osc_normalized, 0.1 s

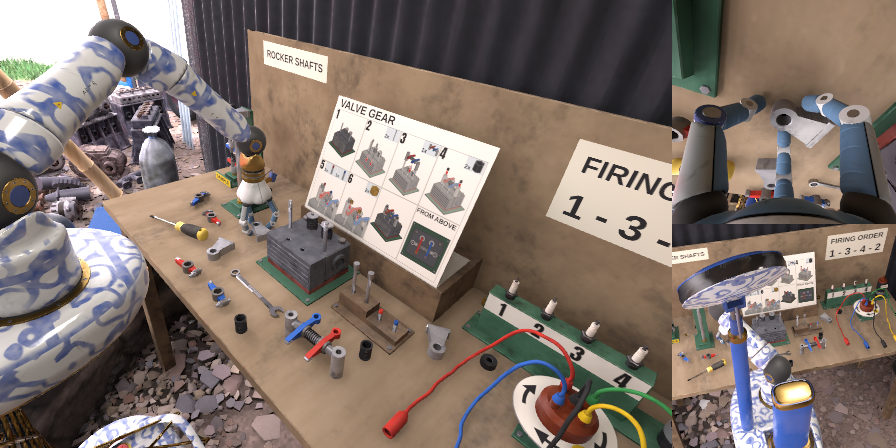R 560 147 16, 1 0 -100, -14 -99 0, 47, tips 0 -32 147, 27 16 146, -27 15 147. Base. Camera 85 -620 609, 61 58 -54, 72 -69 7

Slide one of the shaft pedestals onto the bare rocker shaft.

[0.000, 0.000, 0.000, 0.000, 0.000, 0.000, 0.49, 0.000, 0.000, 0.000, 0.000, 0.000, 0.000, 0.000, 0.000, 0.000, 0.000, 0.000, 0.000]
